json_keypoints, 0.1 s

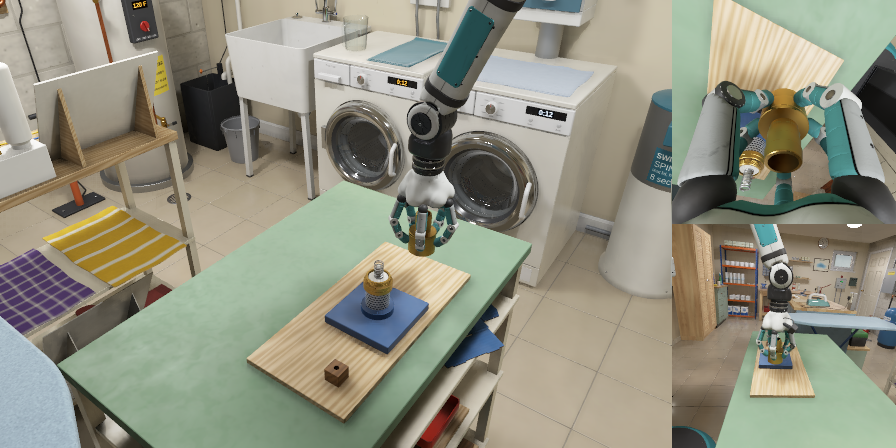R 545 -96 128, 0 -1 -100, -77 64 -1, 49, tips 0 -32 146, 30 -10 146, 19 26 146, -19 27 146, -31 -10 147. Base. Camera 268 775 730, 40 -74 -54, -88 -47 -2
{"arm": {"points": [545.0, -95.4, 247.9, 571.8, -118.2, 128.1, 519.1, -73.9, 127.7], "thumb": [0.0, -32.4, 146.2], "index": [30.3, -10.3, 146.3], "middle": [19.0, 25.9, 146.4], "ring": [-19.4, 26.5, 146.0], "little": [-31.5, -10.1, 146.7]}, "base": [0.0, 0.0, 0.000]}

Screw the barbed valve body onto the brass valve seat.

{"arm": {"points": [554.7, -58.3, 283.1, 577.3, -73.0, 163.1, 531.7, -43.7, 163.2], "thumb": [0.0, -20.5, 141.4], "index": [14.9, -4.6, 139.7], "middle": [9.2, 12.4, 139.1], "ring": [-10.1, 13.0, 139.5], "little": [-12.4, -4.4, 138.9]}}
